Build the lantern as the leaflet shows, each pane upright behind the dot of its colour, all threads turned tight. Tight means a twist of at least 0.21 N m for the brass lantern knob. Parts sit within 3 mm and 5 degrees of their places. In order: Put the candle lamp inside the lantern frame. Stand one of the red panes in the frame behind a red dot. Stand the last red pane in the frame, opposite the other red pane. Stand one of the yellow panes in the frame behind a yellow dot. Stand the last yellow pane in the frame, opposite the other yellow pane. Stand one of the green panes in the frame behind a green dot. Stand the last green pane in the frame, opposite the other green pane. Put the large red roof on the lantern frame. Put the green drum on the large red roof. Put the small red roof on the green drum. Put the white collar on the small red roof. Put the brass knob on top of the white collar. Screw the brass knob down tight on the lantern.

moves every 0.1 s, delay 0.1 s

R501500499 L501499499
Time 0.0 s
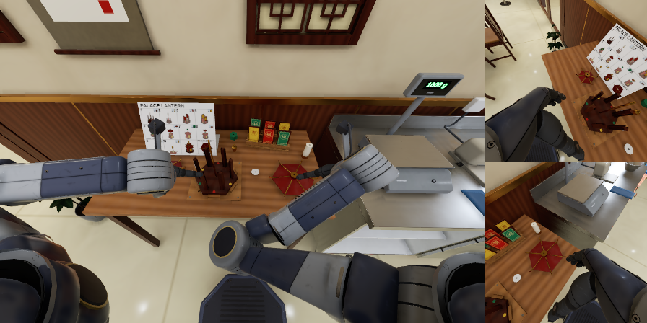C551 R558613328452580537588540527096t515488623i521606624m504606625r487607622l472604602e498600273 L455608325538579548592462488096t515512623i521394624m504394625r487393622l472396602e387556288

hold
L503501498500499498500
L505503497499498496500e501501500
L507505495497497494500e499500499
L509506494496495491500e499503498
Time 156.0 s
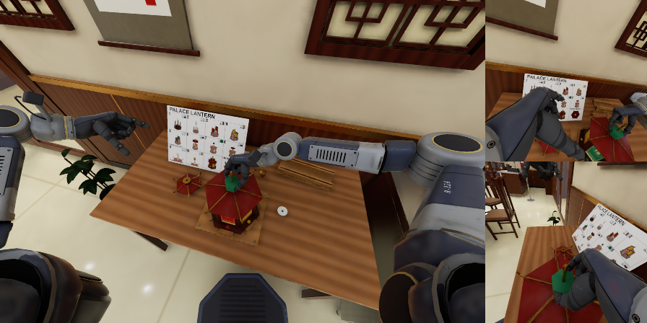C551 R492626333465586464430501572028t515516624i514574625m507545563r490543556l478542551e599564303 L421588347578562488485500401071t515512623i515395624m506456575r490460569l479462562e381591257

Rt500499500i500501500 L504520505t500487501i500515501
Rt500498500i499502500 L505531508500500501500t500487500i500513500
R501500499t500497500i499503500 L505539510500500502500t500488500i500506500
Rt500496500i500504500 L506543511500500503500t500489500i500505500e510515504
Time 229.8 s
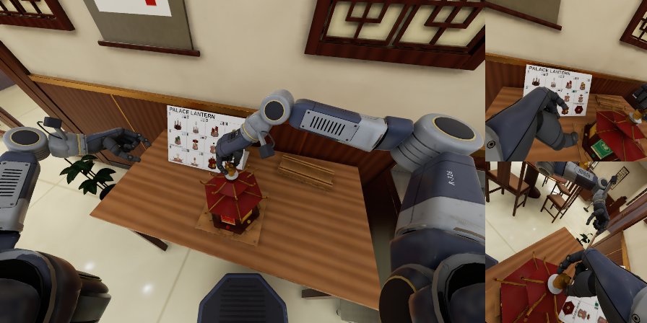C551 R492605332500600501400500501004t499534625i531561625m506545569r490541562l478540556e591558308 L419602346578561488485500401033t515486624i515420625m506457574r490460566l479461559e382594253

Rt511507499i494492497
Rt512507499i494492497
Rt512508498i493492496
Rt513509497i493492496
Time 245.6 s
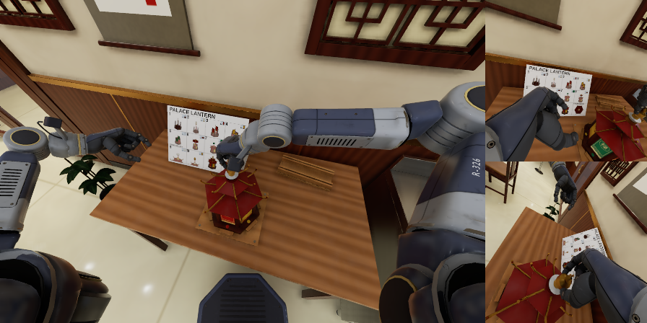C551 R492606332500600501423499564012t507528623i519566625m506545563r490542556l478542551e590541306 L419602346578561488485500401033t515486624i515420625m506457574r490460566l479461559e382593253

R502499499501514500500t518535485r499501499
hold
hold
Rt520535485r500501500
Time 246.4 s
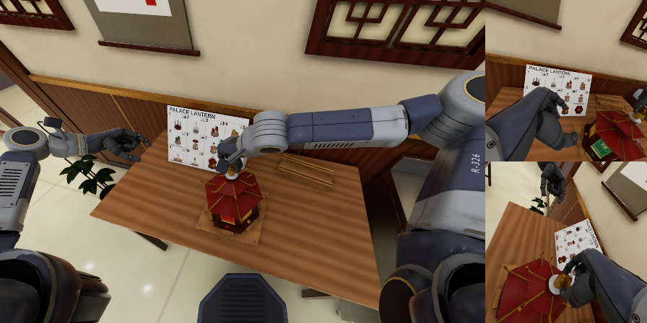C551 R492606332500600502430499572013t508528624i519566625m506545563r490543556l478542551e588539306 L419602346578561488485500401033t515486624i515420625m506457574r490460566l479461559e382593253

Rt499500500i501500500
Rt500499500i501502500
Rt500497500i500503500
R502500499500501500500t501496500i500503500
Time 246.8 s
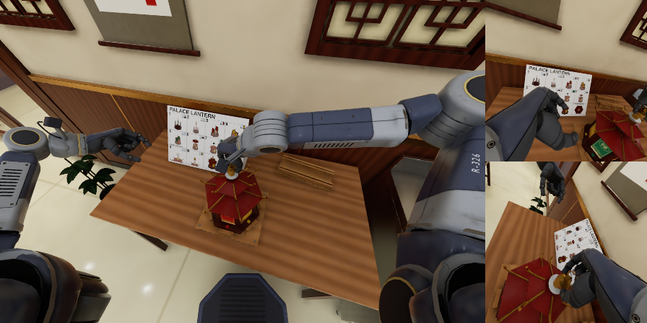C551 R492606332500600502431499572016t507526624i519570625m506545563r490543556l478542551e588539307 L419602346578561488485500401033t515486624i515420625m506457574r490460566l479461559e382593253

R501500499t503492500i499505500m500499504r500499502l500499501
Rt505495500i497506500m500498507r500498506l500500503
Rt505497501i496504500m500499508r500499504l500499504
Rt504500501i497499500m500500506r500497504l501498506
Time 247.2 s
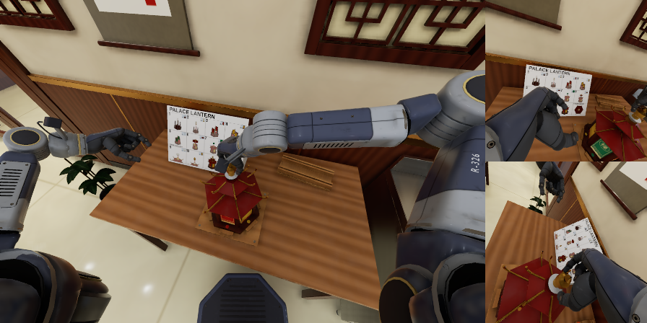C551 R492606332501600502432499573025t512519624i517576625m506543569r490541560l478541554e587539307 L419602346578561488485500401033t515486624i515420625m506457574r490460566l479461559e382593253

Rm500501504r500498504
Rt502501500m500500503
Rm500500502r500500502l500500502
Rt501499500i500502500r500500502
R501491498t500497500i500503500r500501502
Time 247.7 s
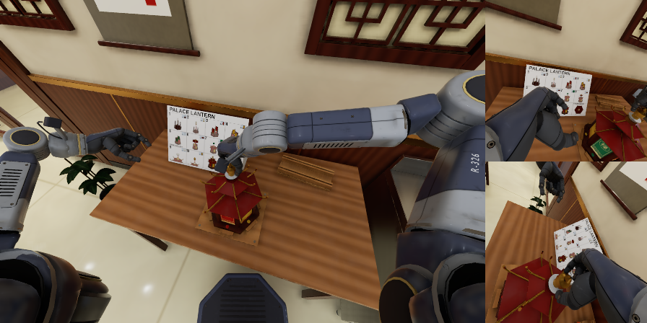C551 R492606332500600502431499573023t515520624i515574625m506543574r490539564l478539559e587539307 L419602346578561488485500401033t515486624i515420625m506457574r490460566l479461559e382593253

R501479498e501487495
R502470499e505492495
R505465500499501501500e509502496
R517466502497504505500e523510490
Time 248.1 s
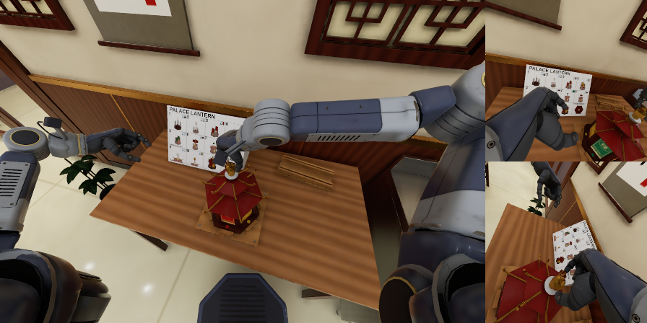C551 R492596332500600502432499573027t515517624i515576625m506543574r490540566l478539559e590536305 L419602346578561488485500401033t515486624i515420625m506457574r490460566l479461559e382593253

R533468504495507510500e540523481
R547475505493509513500
R554482506493509514500
R556488507493509514500
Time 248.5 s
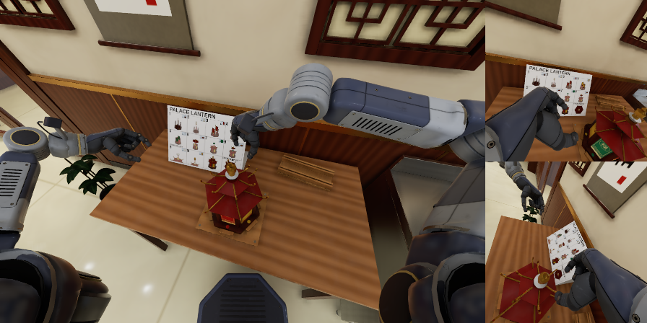C551 R507584334485599495441495580028t515517624i515576625m506543574r490540566l478539559e609547292 L419602346578561488485500401033t515486624i515420625m506457574r490460566l479461559e382593253

R556492507493510514500e538535455
R556497507493510514500e530534454
R556500507493510514500e522536457
R554504507493509513500e515534461
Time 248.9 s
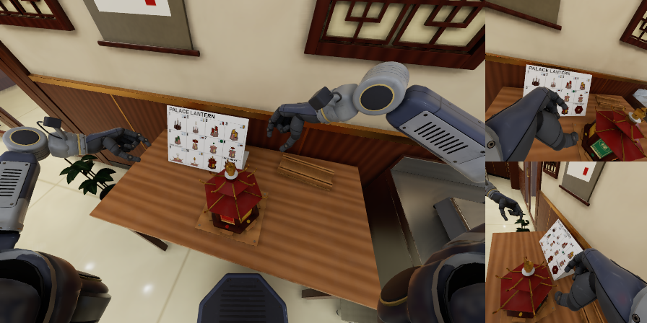C551 R530580337462592489455492589028t515517624i515576625m506543574r490540566l478539559e622563272 L419602346578561488485500401033t515486624i515420625m506457574r490460566l479461559e382594253

R550507506494508512500e509530466
R537509504495506509500
R523511502497503505500
R511508501
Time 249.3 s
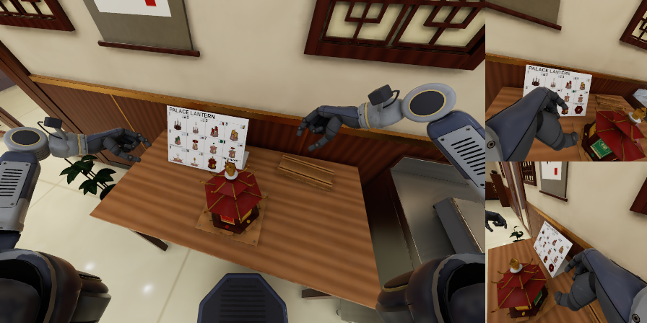C551 R548584340446583487466493594028t515517624i515576625m506543574r490540566l478539559e624574261 L418602347578561488485500401033t515486624i515420625m506457574r490460566l479461559e382594253

R505504500
R501501499
R500500498500501500500
hold
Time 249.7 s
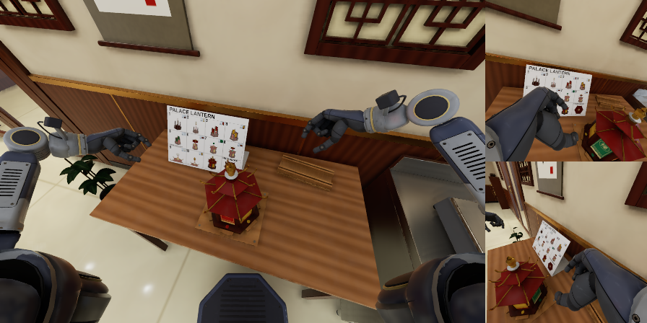C551 R551586340446583486466493594028t515517624i515576625m506543574r490540566l478539559e625575260 L419602347578561488485500401033t515486624i515420625m506457574r490460566l479461559e382594253

R500500499500500500500
hold
hold
hold
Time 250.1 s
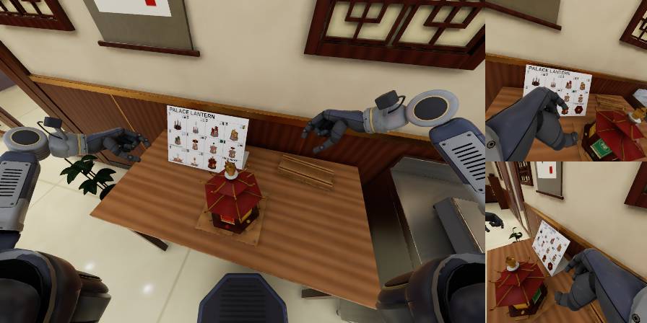C551 R550586340446583487466493594028t515517624i515576625m506543574r490540566l478539559e625575260 L419602347578561488485500401033t515486624i515420625m506457574r490460566l479461559e382594253

hold
hold
hold
hold
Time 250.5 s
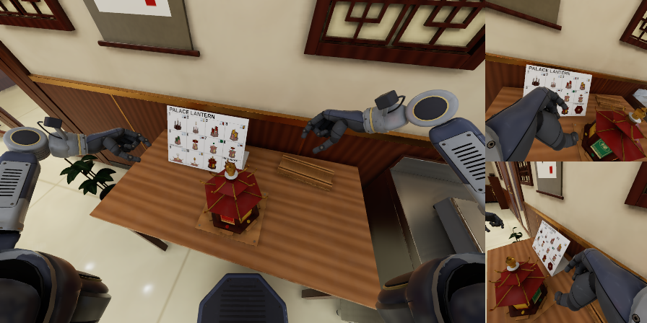C551 R550586340446583487466493594028t515517624i515576625m506543574r490540566l478539559e625575260 L419602347578561488485500401033t515486624i515420625m506457574r490460566l479461559e382594253

R500499499
hold
hold
hold
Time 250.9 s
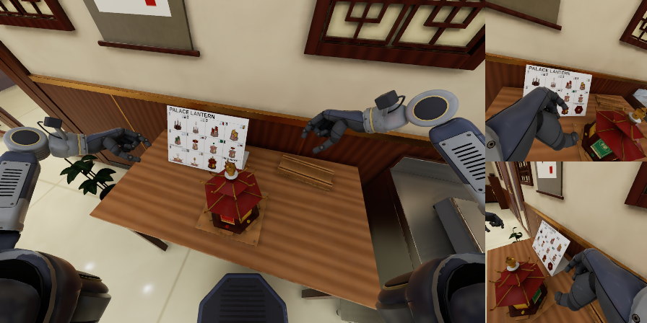C551 R550586340446583487466493594028t515517624i515576625m506543574r490540566l478539559e625575260 L419602347578561488485500401033t515486624i515420625m506457574r490460566l479461559e382594253

done
